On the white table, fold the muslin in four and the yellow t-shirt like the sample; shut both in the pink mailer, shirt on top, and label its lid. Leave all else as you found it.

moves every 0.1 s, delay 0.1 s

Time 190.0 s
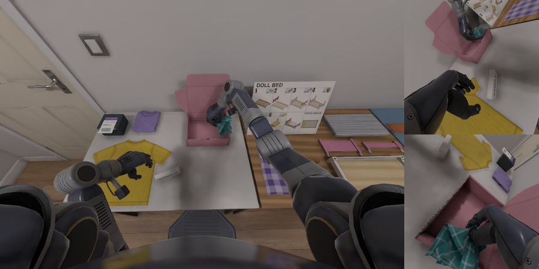C556 R520654373526597501403526496000t510548621i522554625m504561627r488550622l472551609e558599305 L441637299500600500449500414039t515480625i521426626m504426626r487426622l472424610e451627220 E500556

hold
hold
hold
R501497499
R501494499500500501500
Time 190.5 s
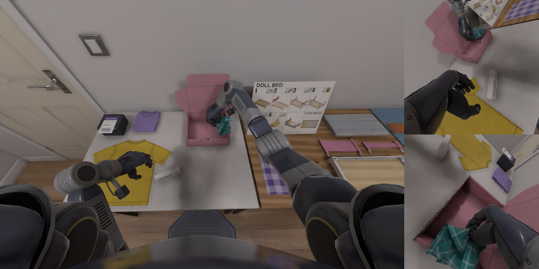C556 R519654373525597501403526496000t510548621i522554625m504561627r488550622l472551609e558599305 L441637299500600500449500414039t515480625i521426626m504426626r487426622l472424610e451627220 E500556

R501489499500500503500
R500485499500500504500
R500481498500500505500
R499477498500500507500
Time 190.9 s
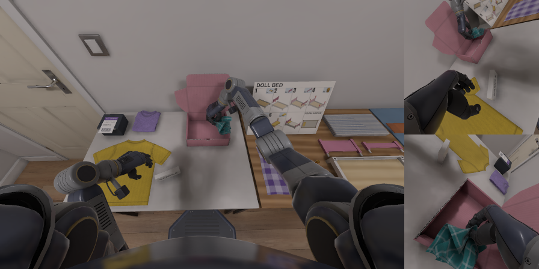C556 R519650373522598501403522496000t510548621i522554625m504561627r488550622l472551609e559599305 L441637299500600500449500414039t515480625i521426626m504426626r487426622l472424610e451627220 E500556

R499474498500500508500
R498471497499500508500
R496468496499500506500
R494466494500500505500
